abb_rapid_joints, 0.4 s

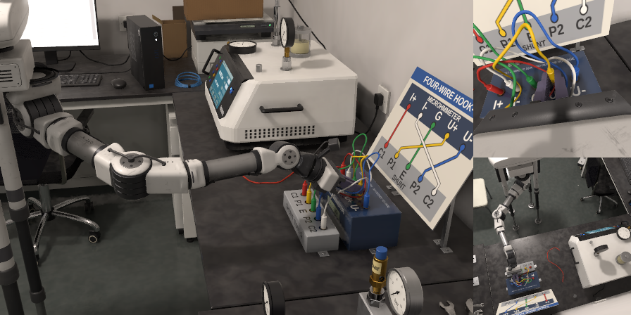R joints 58 78 -81 65 -121 33 19, 1013 -297 133, 88 -7 -48, -8 -100 0, 11. Torso joints 620. Camera 417 -1430 804, 22 88 -42, 97 -24 -1
MoveAbsJ [58.1,78.2,-81.3,64.8,-120.7,32.6,18.5], vmax, fine, tool0;
g_MoveTo 11.3;
Set_torso [620.2];

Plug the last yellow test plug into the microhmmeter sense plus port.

MoveAbsJ [58.3,81.3,-79.6,66.2,-119.0,35.7,18.8], vmax, fine, tool0;
g_MoveTo 0.0;
